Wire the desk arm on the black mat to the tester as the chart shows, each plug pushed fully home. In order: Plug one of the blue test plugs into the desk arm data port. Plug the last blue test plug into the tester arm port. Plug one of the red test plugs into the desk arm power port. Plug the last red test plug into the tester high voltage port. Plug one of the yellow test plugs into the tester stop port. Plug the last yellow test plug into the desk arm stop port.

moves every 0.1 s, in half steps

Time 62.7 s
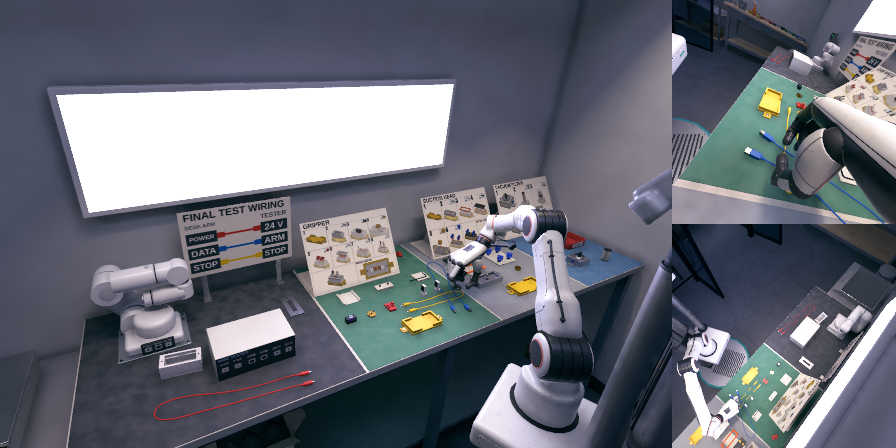C525 R631718561493597476405487473008t524546654i525588656m509561605r486557594l470556584e655616497

R501520494
R502508496
hold
hold
hold
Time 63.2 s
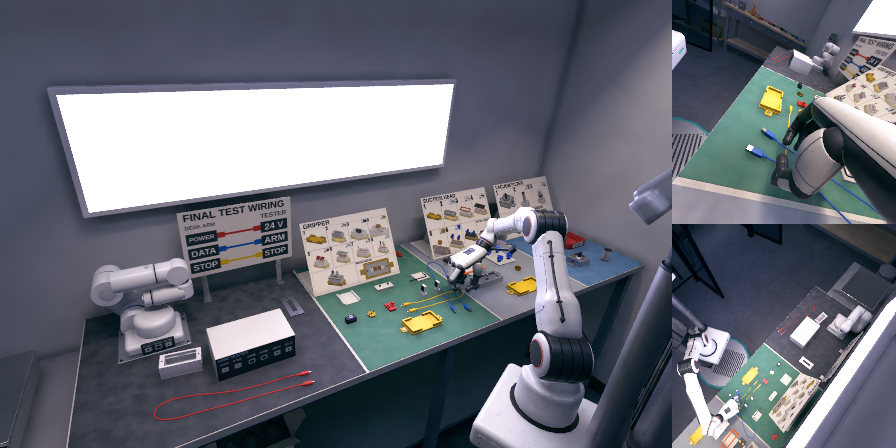C525 R631720561492597476405486473008t524546654i525588657m509561605r486557594l470556584e655617498

R502502486
R505506474
R510512463500498500500
R512520459
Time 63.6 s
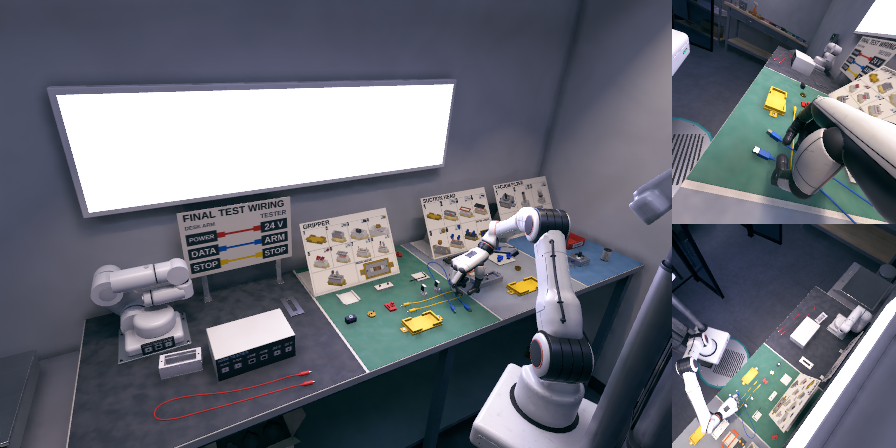C525 R632721556493597476405486473008t524546654i525588656m509561605r486557594l470556584e656614495

R509532466
R506538478
R503536488
R501528494
